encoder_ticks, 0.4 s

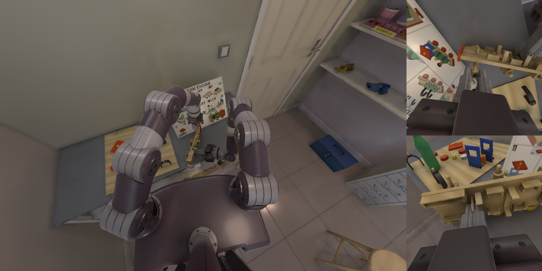R joints 8 65 30 111 -63 -75 -26, 359 -39 65, 40 81 -42, 89 -45 0, 4. L joints -30 51 14 68 0 47 -86, 498 -59 147, -1 0 -100, -90 43 1, 16. Torso joints 796. Base. Camera 10 -15 836, 51 -10 -85, -19 -98 0
2143,2788,2389,3316,1332,1189,1754,4,1712,2629,2211,2822,2049,2579,1066,16,796,0,0,2048

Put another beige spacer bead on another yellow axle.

2144,2788,2390,3316,1332,1187,1752,0,1713,2640,2214,2817,2049,2571,1065,0,796,0,0,2048
